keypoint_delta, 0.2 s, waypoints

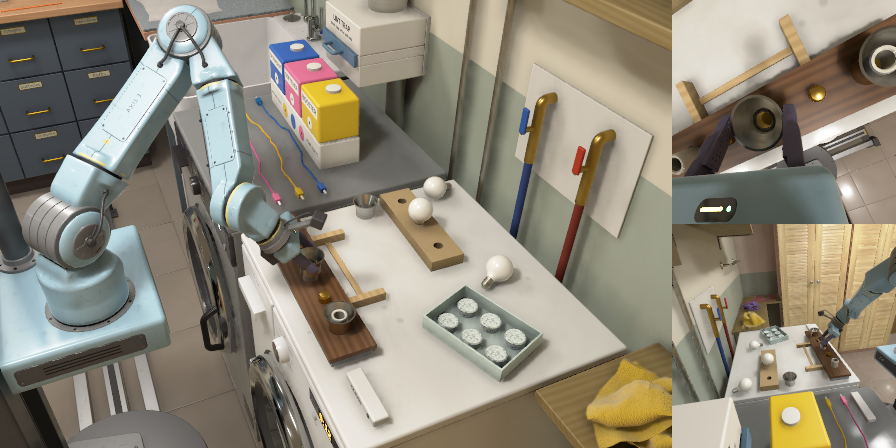R -49 800 905, 63 78 6, 11 -1 -99, 57. Base. Camera 883, 0 61 79, 100 0 0

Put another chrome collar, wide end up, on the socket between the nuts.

R500513499501500495500500506 B500500500
